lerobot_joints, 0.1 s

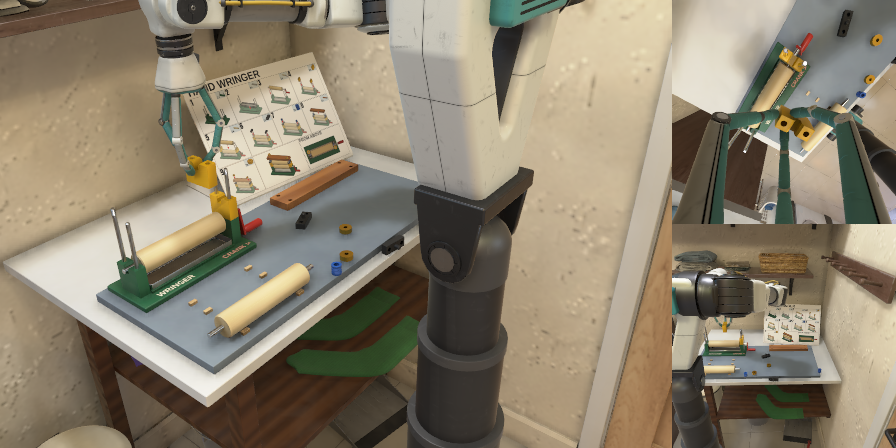R joints 73 23 -78 99 75 -98 -111, 569 -18 239, 0 0 -100, -100 -7 0, 19, tips 0 -14 198, 15 9 199, -14 9 199. Torso joints 508. Base. Camera -306 624 706, 56 -67 -49, -77 -63 -3
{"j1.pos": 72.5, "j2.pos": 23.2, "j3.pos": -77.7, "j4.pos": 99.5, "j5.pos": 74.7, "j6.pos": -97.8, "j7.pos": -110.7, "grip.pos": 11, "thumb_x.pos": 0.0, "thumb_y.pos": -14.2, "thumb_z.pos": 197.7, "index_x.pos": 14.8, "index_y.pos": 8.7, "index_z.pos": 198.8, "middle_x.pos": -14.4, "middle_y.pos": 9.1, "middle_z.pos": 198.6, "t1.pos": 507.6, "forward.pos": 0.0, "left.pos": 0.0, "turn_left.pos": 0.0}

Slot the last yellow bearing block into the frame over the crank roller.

{"j1.pos": 74.3, "j2.pos": 13.6, "j3.pos": -78.1, "j4.pos": 90.4, "j5.pos": 74.1, "j6.pos": -97.8, "j7.pos": -108.3, "grip.pos": 3, "thumb_x.pos": 0.0, "thumb_y.pos": -3.8, "thumb_z.pos": 194.6, "index_x.pos": -6.8, "index_y.pos": -0.2, "index_z.pos": 190.7, "middle_x.pos": 7.3, "middle_y.pos": 1.5, "middle_z.pos": 190.6, "t1.pos": 507.6, "forward.pos": 0.0, "left.pos": 0.1, "turn_left.pos": 0.0}
